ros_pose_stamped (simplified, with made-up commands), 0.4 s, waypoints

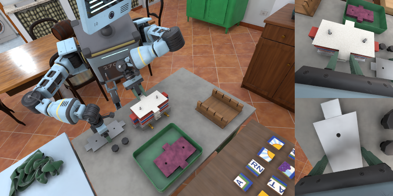R 490 -235 14, 1 0 -100, 97 25 1, 100. L 415 44 118, 62 15 -77, 25 -97 0, 35. Base. Camera 1068 -92 810, -66 17 -73, 39 91 -14
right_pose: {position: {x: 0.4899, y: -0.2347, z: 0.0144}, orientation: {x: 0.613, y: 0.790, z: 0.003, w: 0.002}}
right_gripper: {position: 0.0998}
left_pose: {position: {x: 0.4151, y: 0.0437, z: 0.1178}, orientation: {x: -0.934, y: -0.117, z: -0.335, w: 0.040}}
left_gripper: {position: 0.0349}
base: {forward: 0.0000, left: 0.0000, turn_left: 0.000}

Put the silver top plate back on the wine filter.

right_pose: {position: {x: 0.4899, y: -0.2347, z: 0.0149}, orientation: {x: 0.613, y: 0.790, z: 0.004, w: 0.002}}
right_gripper: {position: 0.0896}
left_pose: {position: {x: 0.4153, y: 0.0437, z: 0.1097}, orientation: {x: -0.935, y: -0.118, z: -0.334, w: 0.040}}
left_gripper: {position: 0.0251}
base: {forward: -0.0001, left: 0.0001, turn_left: 0.000}
